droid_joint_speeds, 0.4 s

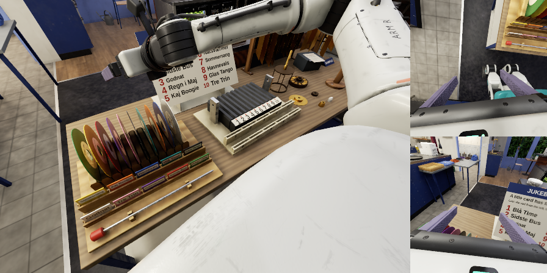R joints 115 51 -114 118 39 -56 87, 620 -191 1072, 88 10 -47, 8 -99 -6, 128. L joints 123 73 -87 134 -58 107 -107, 270 280 1063, 0 0 -100, 12 -99 0, 128. Torso joints 337. Base. Head -41 49. Camera 129 -51 1303, 50 -43 -75, -65 -76 0

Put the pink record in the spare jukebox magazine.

[0.09, -0.05, -0.13, 0.02, 0.03, -0.13, 0.21, 0.00, 0.00, 0.00, 0.00, 0.00, 0.00, 0.00, 0.00, 0.00, 0.000, 0.000, 0.000, 0.000, 0.00, 0.00]
